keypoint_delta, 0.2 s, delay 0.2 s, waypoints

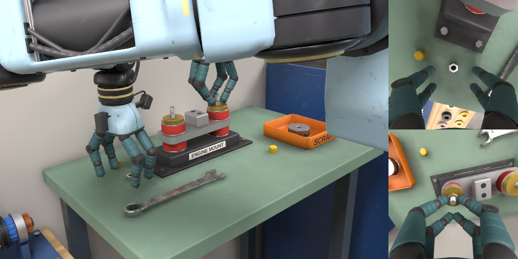R 32 235 843, 0 100 0, -88 0 -48, 15, tips 18 -16 131, 19 15 131, -19 7 131, -19 -7 131. L -141 322 664, 0 100 0, 85 0 -53, 66, tips 18 42 130, 19 -41 131, -19 -41 131, -19 41 131. Base. Camera 346, -1 35 94, 100 4 0

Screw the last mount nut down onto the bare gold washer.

R490499486476501524525501474t501498500i500504500m500507500r500493500 L499512499505499498498499504t500500500i500501500m500499500r500501500 B500500500
